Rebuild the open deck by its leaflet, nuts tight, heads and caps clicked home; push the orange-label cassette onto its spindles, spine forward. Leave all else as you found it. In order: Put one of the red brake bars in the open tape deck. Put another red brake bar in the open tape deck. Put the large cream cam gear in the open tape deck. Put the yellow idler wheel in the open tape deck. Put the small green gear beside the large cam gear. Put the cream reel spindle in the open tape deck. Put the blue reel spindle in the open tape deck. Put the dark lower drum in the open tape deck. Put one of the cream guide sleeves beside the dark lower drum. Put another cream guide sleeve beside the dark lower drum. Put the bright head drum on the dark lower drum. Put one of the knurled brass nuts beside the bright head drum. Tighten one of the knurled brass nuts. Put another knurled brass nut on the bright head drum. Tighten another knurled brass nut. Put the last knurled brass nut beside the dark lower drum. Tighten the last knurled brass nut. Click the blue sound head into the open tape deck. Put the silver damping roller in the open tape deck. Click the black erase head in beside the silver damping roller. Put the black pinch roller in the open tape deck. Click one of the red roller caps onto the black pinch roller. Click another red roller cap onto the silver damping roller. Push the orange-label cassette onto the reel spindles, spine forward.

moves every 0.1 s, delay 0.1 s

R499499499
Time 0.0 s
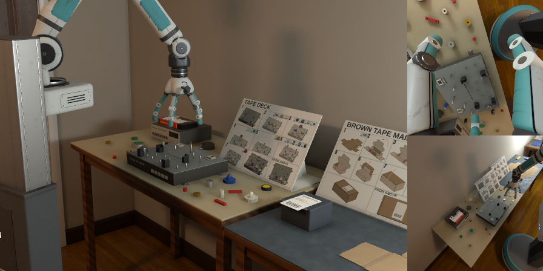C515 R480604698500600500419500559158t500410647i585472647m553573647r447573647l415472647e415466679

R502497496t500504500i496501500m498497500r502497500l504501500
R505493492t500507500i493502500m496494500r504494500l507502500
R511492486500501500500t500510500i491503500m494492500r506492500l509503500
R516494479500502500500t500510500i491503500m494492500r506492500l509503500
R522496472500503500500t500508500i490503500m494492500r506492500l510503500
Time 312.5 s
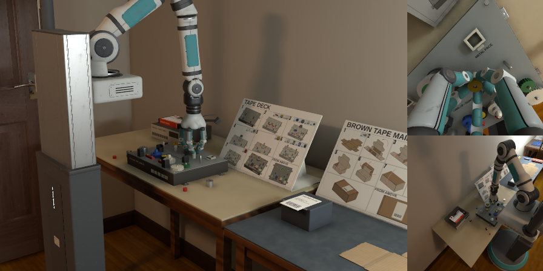C515 R491647745500600499419500441023t500480647i518491648m515512647r493518647l480498647e472485738

R499499499501456500500t500497500i502499499m501503499r497503500l497499500
R500499500501453500500i502499499
R500499500500452500500r499502500
R500499499500453500500t500500499i502500500m500502501r498500500l499499500
R500500499500454500500t500501500i502501500m499502501r498499500l500497500
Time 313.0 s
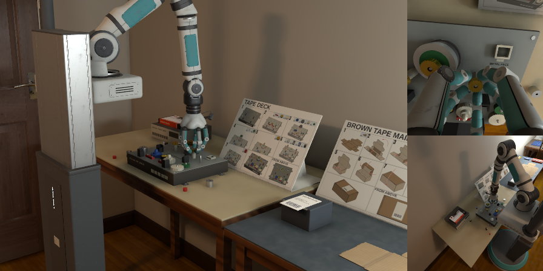C515 R491647745500600500490500401029t500477647i520491647m515515646r490521647l478497646e472485738

R499500499500454500500t500500501m499502500r497499500
R499499499500466500500t500500501i501501500m499502500r498499500l500497500
R500499499500485500500i500501500m499501500
Rl500499500
hold
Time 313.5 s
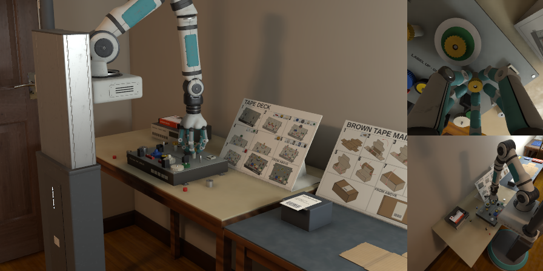C515 R491647745500600500546500411030t500477647i522493647m514518646r487519647l478493646e472485738

Rt500501499r500499500
R499499499500503500500t500505499i496501500m497497500r502496500l503501500
R499499499500508500500t500506500i495502500m497496500r503495500l504501500
R499499500500519500500i495502500m497496500r503495500l504501500
R500499500500533500500t500499500m497496500r503495500l505501500
R500500499500542500500i500500499m499500499r500499499l505501500
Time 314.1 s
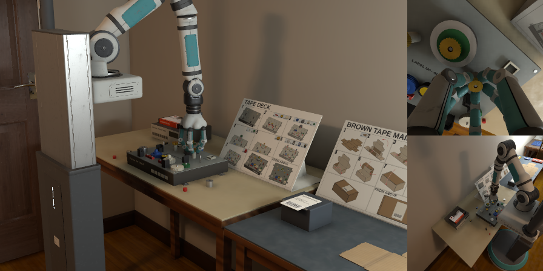C515 R491647745500600500532500405022t500482647i519494647m512516647r489516647l481494647e472485738

R499500499500544499500t500501499i498501499m498499499r502497498l501500500
R499500499500533499500t500507498i493503497m494495497r504493496l506501497
R499499500501515500500t500511496i487505494m492490494r507488494l511503494
Rt500512494i484506491m490487491r508485491l514504491
R499499499500500500500m489488491l513503492
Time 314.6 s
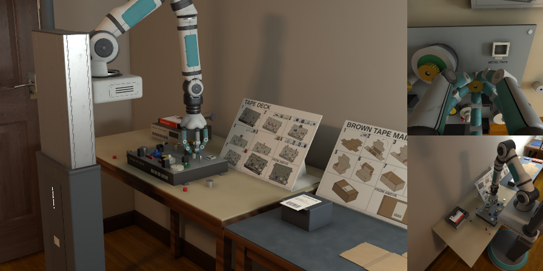C515 R491647745500600500471500404020t500482647i517493647m512514647r491516647l483496647e472485738

Rr508485491
Ri486506492r507485492l512502494
Rm489489492
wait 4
R499498499500501500500t500513493i483507490m487487490r509482489l514504492
R499498499500502500500t500519489i475510483m483480484r514476482l522506486
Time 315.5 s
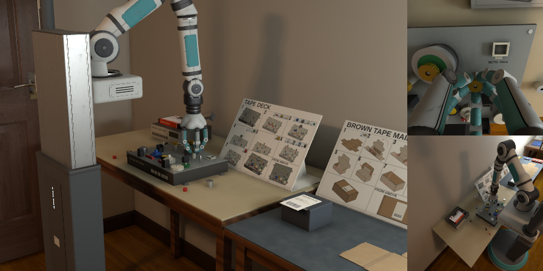C515 R491647745500600500471500404019t500482647i517493647m512514647r491515647l483495646e472485738

R499499499500504500500t500520488i474510482m482479482r515475481l523507484
R499498499500507500500
R499498500500521500500t500520488m481480482l523506485
R499498499500537500500
R499498499500544500500i475513482m479481482r513474481l523503486
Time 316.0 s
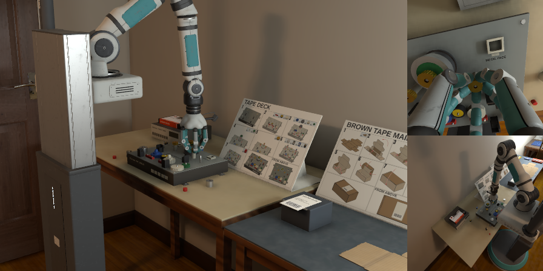C515 R491647745500600500449500414018t500483647i515491646m513512646r493515647l483498646e472485738

R498498499500542500500t500520488m477484483r511473481l524499486
R498498499500526500500i478518483m475486483r508472481l525495486
R499498499500510500500i479520482m474487482r507472481l525494486
Rm473487482r506471481l525492486
Ri480522482l525492486
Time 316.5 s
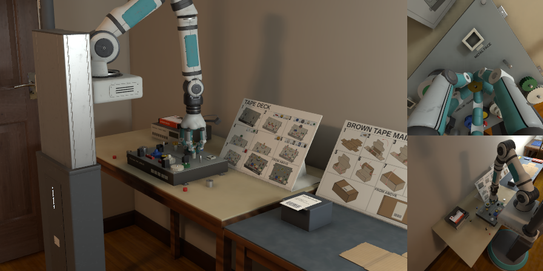C515 R491647745500600500415500448018t500483647i514489646m513511646r496516646l483500645e472485738

Rt500516491i481515486m484485487r508478486l519498489
Rt500506497i494506496m495495496r502492496l507499497
Rt500500499i500499500m502499500r501500500l500501500
Rt500499500r500501500
Ri500501500m501500500r499500500l499500500
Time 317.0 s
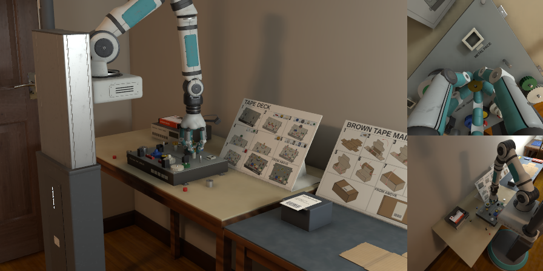C515 R491647745500600500415500448021t500481647i515487647m514513647r496517647l482500646e472485738

Rt500500499i501501499r499500499l499499499
Rt500498499i503501499m501502499r498502499l498498499
Rt500495499i506502499m502505499r494504499l495496499
Ri507504500m501506500r492503500l496494501
Rt500498500i505503501m500505501r493501501
R499498500i502503501l499496501
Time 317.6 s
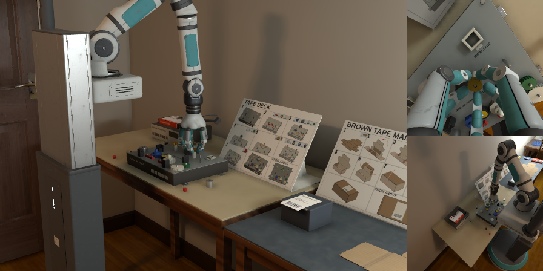C515 R491647745500600500414500448030t500476646i520489646m515517646r490520646l478497645e472485738

R499493501m499501500
R499487501i500501500
R500485503
R500485506r500499500
R501487510500498500500
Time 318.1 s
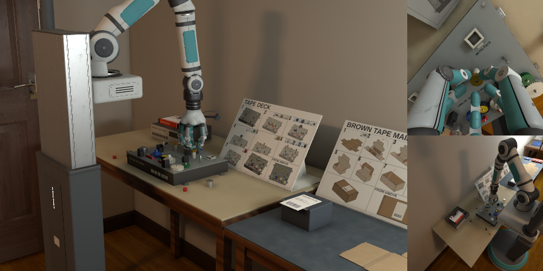C515 R491643746500600500414500448032t500476646i523492647m514519646r486520647l477493646e469481737

R501489512500497500500
R502491515500496500500
R502493516500495500500
R501495518500495500500
R501496519501494500500
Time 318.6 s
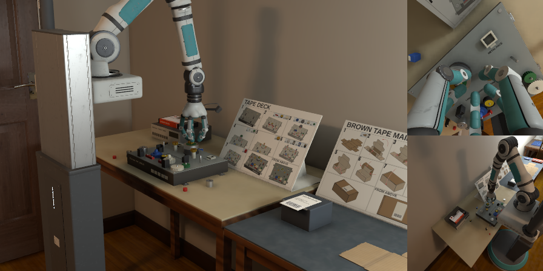C515 R492637753500600499418500443032t500476646i523492647m514519646r486519647l477493646e464478740

R503497523501492500500
R503498527500491500500
R504499533500489500500
R504499537500487500500
R504499537500487500500
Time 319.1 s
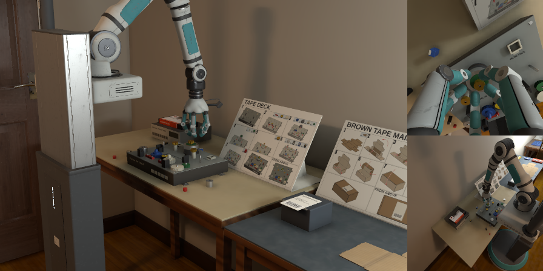C515 R494636768500600500428500431032t500476646i523492647m514519646r486519647l477493646e461479748

R504500534501488500500
R503500530501490500500
R503501526501492500500
R503502522501493500500
R502504519500494500500
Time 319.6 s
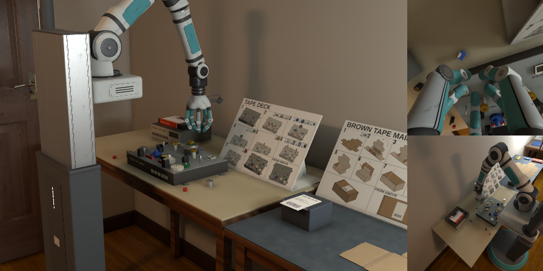C515 R496637786500600500444500417032t500476646i523492647m514519646r486519647l477493646e460483757

R502506516500496500500
R502507513501497500500
R501509508
R500509505
R500506502
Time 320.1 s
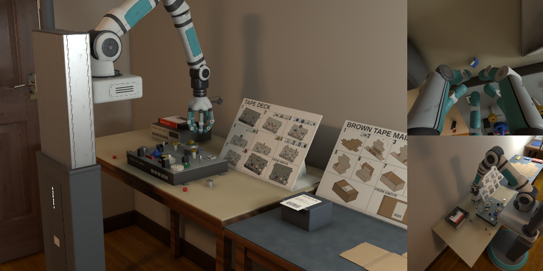C515 R497641795500600500450500413032t500476646i523492647m514519646r486519647l477493646e461488762

hold
hold
hold
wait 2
R501499498
hold
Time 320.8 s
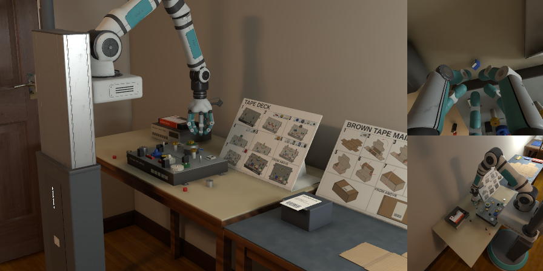C515 R497642796500600500450500413032t500476646i523492647m514519646r486519647l477493646e461490763

hold
hold
R500495499
R500492499500498500500
R500493499500487500500
R500496499500476500500
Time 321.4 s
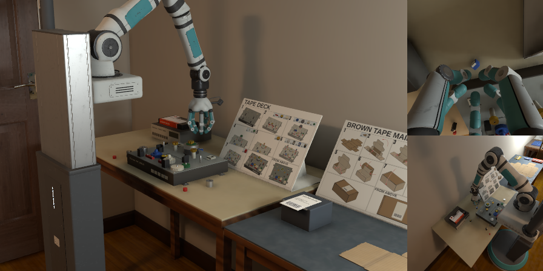C515 R497641796500600500451500413032t500476646i523492647m514519646r486519647l477493646e461489763

R500498499500470500500
R500498499500467500500
R500498498500466500500
R500498498500466500500
R500498499500467500500
